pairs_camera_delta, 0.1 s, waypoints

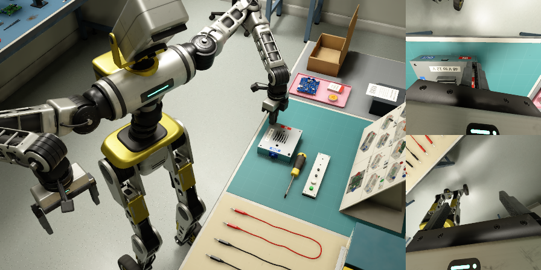R -300 181 966, 2 70 71, -76 48 -45, 110. L 267 -56 1595, 2 70 71, 62 -57 54, 7. Base. Camera 2005, -2 -70 -71

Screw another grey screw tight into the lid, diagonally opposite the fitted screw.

R: position x=+0 y=+0 z=+0 | L: position x=+0 y=+0 z=+0 rotation rx=+0.4 ry=+12.3 rz=+12.4 grip=-7 | base forward=+0 left=+0 turn_left=+0.0
